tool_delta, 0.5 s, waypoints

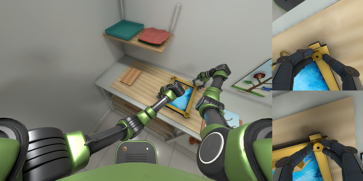R 576 684 528, 4 100 -3, 74 -5 -67, 19, tips 0 -19 145, 12 16 146, -12 18 146. L 220 683 374, 2 100 -5, -47 6 88, 20, tips 0 20 146, 12 -18 146, -12 -18 147. Base. Head 0 55. Camera 1538, 0 82 57, 100 0 0

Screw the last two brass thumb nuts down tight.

R500499500502498539482t500514495i500490497m500489497 L499501501498502539482t500491497i500505499m500507498 B500500500 E500500
